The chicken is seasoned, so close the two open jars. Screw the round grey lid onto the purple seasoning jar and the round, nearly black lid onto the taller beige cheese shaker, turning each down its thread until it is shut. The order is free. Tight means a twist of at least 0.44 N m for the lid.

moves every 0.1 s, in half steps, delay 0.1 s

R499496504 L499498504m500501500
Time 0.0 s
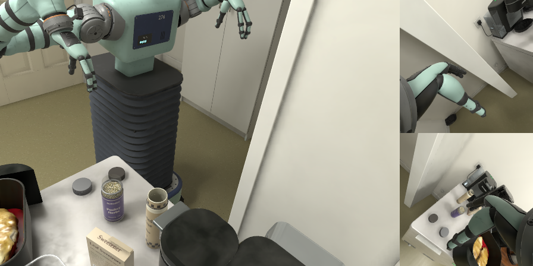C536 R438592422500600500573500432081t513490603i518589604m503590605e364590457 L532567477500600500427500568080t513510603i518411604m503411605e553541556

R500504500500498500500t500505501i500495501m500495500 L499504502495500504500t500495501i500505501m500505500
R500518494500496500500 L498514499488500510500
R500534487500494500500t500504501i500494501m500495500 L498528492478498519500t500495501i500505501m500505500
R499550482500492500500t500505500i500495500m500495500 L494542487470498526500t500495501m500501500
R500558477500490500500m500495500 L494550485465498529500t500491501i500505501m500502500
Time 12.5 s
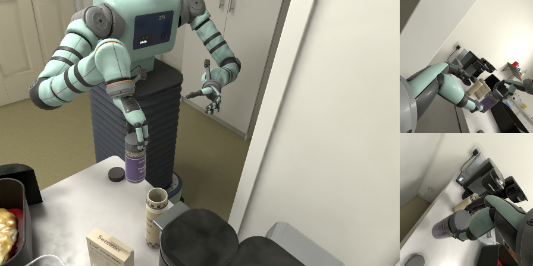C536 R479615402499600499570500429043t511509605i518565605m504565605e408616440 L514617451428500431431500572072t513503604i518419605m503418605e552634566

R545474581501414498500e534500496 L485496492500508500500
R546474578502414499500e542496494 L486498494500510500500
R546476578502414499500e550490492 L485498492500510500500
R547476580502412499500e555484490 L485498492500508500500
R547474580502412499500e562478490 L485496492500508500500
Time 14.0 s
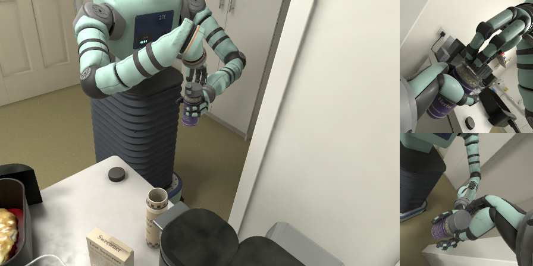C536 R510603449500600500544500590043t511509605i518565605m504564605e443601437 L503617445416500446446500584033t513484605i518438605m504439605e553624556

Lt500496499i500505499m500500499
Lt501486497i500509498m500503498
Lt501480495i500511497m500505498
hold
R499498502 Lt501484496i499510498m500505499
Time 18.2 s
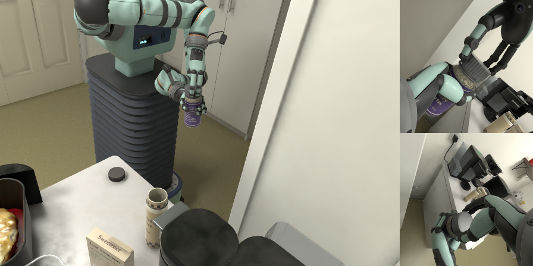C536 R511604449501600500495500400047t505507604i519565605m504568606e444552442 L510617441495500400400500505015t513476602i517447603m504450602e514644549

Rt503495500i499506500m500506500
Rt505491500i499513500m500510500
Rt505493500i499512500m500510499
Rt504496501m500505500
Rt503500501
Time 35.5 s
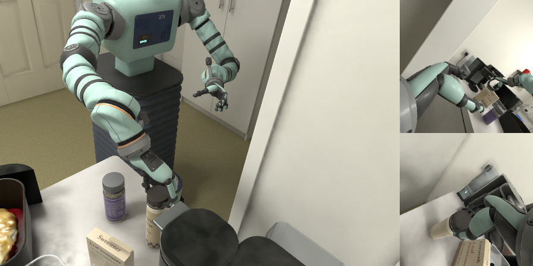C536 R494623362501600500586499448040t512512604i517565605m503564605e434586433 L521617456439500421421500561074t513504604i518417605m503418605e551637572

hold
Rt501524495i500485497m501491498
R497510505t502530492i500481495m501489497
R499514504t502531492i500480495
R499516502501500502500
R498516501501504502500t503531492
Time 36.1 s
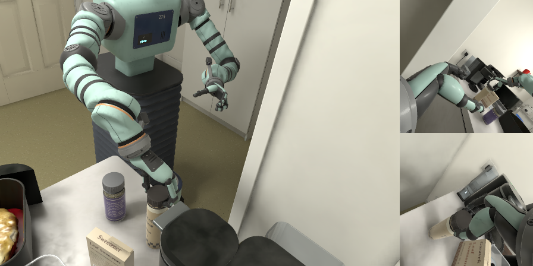C536 R494624362501600500586499448040t511512604i518564605m504564605e434586433 L521617457439500421421500561074t513504604i518417605m503418605e551637572

R498516501501522502500
R496516501501542502500
R496516501501566502500
R496516501502584501500
R496516501502592499500
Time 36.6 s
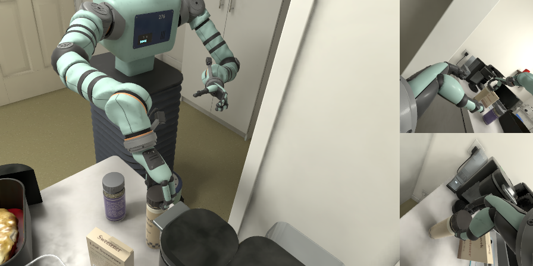C536 R494624362500600500551500414039t509512604i519564605m504564605e429584433 L521617456439500421421500561074t513504604i518417605m503418605e551637572

R498516501500592500500
R498516501501592502500
R498516501501588502500
R499514502499568502500
R499514504501542502500
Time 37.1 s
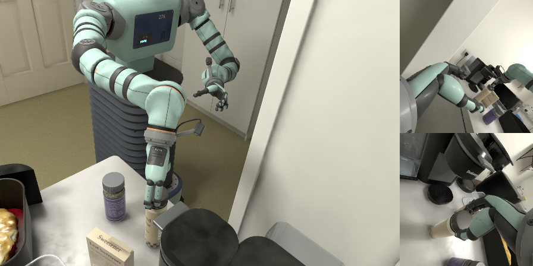C536 R494624362500600499474499403039t509512604i519564605m504564605e444583436 L521617456439500421421499561074t513504604i518417605m503418605e551637572

R499514502501520502500
hold
R499514502
hold
hold
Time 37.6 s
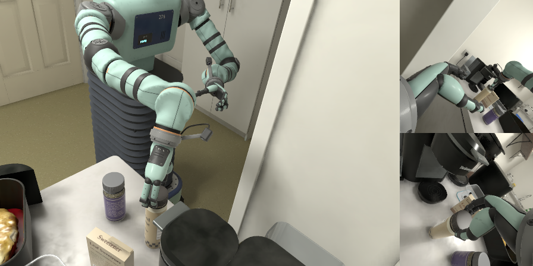C536 R494624362500600499466499406040t509512604i519564605m504564605e448582437 L521617457439500421421500561074t513504604i518417605m503418605e551637572

R499496502t505529493i498482496m500490498 L497498497500502500500t500499500i500501500m500501500
R499476502502498499500t505527493i498483496 L494498495500504500500e496502495
R499460502500484500500t504526494i499484497m500491498 L490498495500506500500e494504493
R499450511500466500500t503525495i500485497 L486496496499508498500e497498490
R501446537499442498500t503524495 L482494497499508498500e500492487
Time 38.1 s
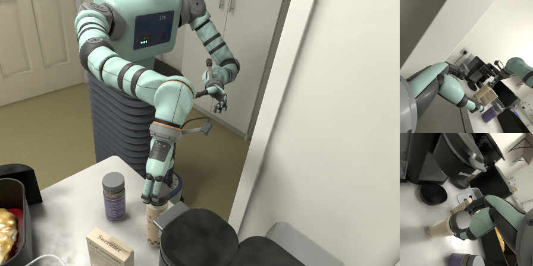C536 R494617362499600500479500402040t510512604i518564605m504564605e442579435 L520618454436500423423500564072t513503604i518419605m503418605e550637571

R501448566499424498500t502523495i499485497 L482494495500508500500e504488486
R502464585500418500500m500492498 L483496492500508500500e506486484
R507478594502416499500 L485498490500510500500e506484484
R510486597504414499500t502522496i499486497 L485498490500510500500e506484484
R510486597502414499500 L485498492500508500500e506484484
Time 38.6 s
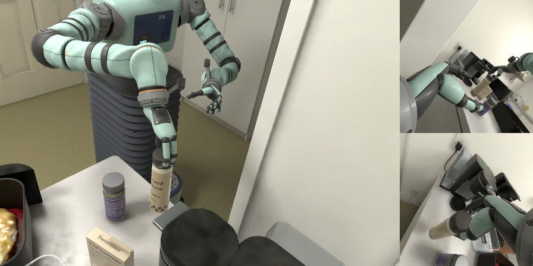C536 R495610384500600499553499415040t510512604i518564605m503564605e415577433 L515617451429500429429500571072t513503604i518419605m503418605e552634567

R509486600502416499500 L485498492500508500500
R506486598504416499500t502522496 L485498492500510500500
R506486598504416501500 L483496492500510500500
R508486598502414499500 L485496492500508500500
R510486597502414499500 L485498492500508500500
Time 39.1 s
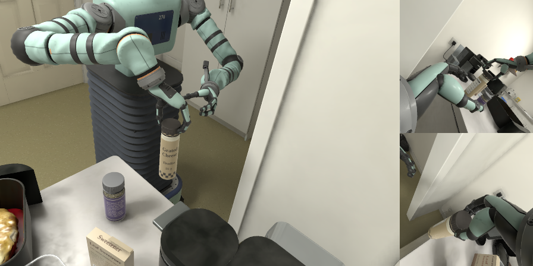C536 R497607411500600499598500481040t510511604i518564605m503564605e406579434 L510617448424500435435500576072t513503604i518419605m503418605e553630563

R510486597504416501500 L485498492500508500500
R510486597504416501500 L485498492500510500500
R512486597502414499500t501522496 L485496492500510500500
R520486596502414499500 L483496492500508500500
R531490591502418499500 L484496494500508500500t500496500i500504500m500503500
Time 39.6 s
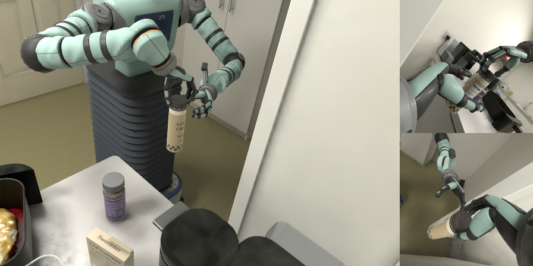C536 R501604436500600500582500558040t509511604i518564605m503564605e415582432 L505617445418500442442500582072t513503604i518419605m503418605e553626558

R539492574502428499500 L486496496500508500500t500491500i500509500m500508500
R541492553502442501500 L490498495500506500500t500487500i500513500m500512500
R531494535501462502500 L493498498t500488500i500513500m500512500
R519496522500478500500 L494496500499502498500t500488500i500512500m500512500
R507496510 Lt500489500i500507500m500511500
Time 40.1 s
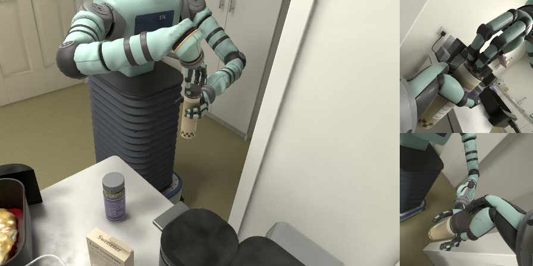C536 R510603449500600501546500589040t508511604i518564605m503564605e433584433 L503617444416500446446500584040t513488604i518435605m503433605e553623555

Lt500496500i500503500m500501500
R499496504500500500500 Lt500501500i500502500m500502500
Lt500498500i500503500m500503500
Lt500494499i500504499m500504499
Lt501486497i500508498m500505498
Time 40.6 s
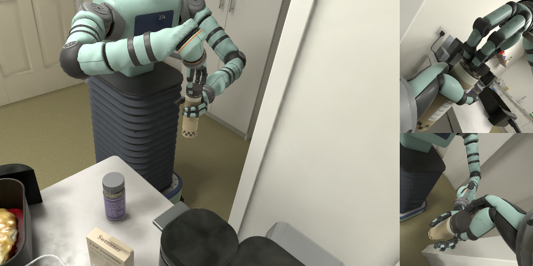C536 R510603449500600501545499589040t508511604i518564605m503564605e434584433 L503617444416500447447500584028t513481604i518441605m503440605e553623555

Lt501491498i500505499m500502499
R499496502t503526494i499484496m501490497 Lt500492498i500506499m500504499
Rt504530493i499482496m501489497 Lt500494499i500505499
R499496504500504500500t504531492 Lt500493499i500506499m500503500
R501496504500524500500i499481496 L501498502500492500500t500492498i500506499m500503500
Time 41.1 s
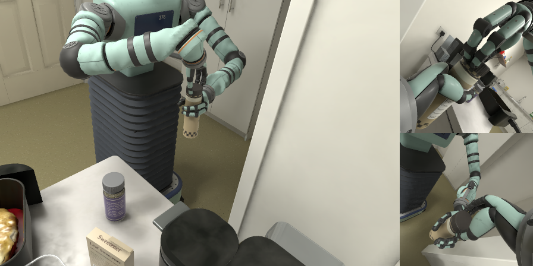C536 R510603449500600501546499589040t508512604i518564605m504564605e434584433 L502617444416500447447500584014t513473603i518447604m504445604e553623555

R501496504500550500500 L501498502500484500500t501491498i499507499m500503500
R499496504500574500500 L500496500498478501500t501490497
R499496504500592500500 L502494499498472501500t501489497i499508498m500502499
R499496504499598498500 L504496499500468500500e442556502
R499496504499600498500t507531492i498482495m500488497 L504496499500468500500t501488496i500509497m500502499
